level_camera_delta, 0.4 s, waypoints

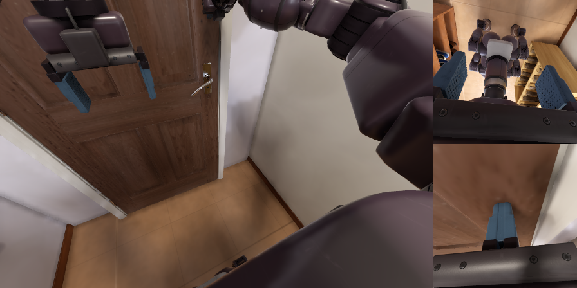R -27 48 740, -39 38 84, 91 1 42, 0. L -168 121 237, 0 100 0, 91 0 41, 94. Camera 1310, 0 72 70, 100 0 0

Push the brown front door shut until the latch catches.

R495500511500500500515 L498502503500500500500
